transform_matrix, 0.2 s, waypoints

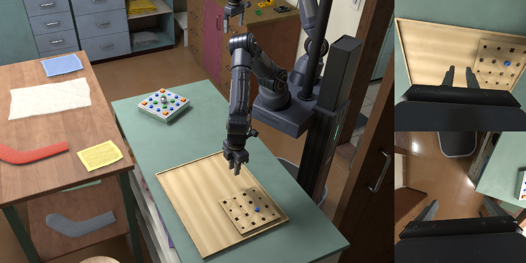R 446 -1 309, 0 0 -100, 0 100 0, 110. L -85 652 99, 0 0 -100, -94 33 0, 27. Base. Camera -691 1522 1157, 52 -57 -64, -74 -67 -1
right matrix: -1.000 0.000 -0.002 0.446 0.000 1.000 -0.001 -0.001 0.002 -0.001 -1.000 0.309; gripper: 0.110
left matrix: -0.329 -0.944 0.003 -0.085 -0.944 0.329 -0.003 0.652 0.002 -0.004 -1.000 0.099; gripper: 0.027
base: 0.000 0.000 0.000

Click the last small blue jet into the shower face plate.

right matrix: -1.000 0.000 -0.001 0.446 0.000 1.000 -0.001 -0.001 0.001 -0.001 -1.000 0.308
left matrix: -0.307 -0.952 0.005 -0.186 -0.952 0.307 -0.004 0.683 0.003 -0.006 -1.000 0.096
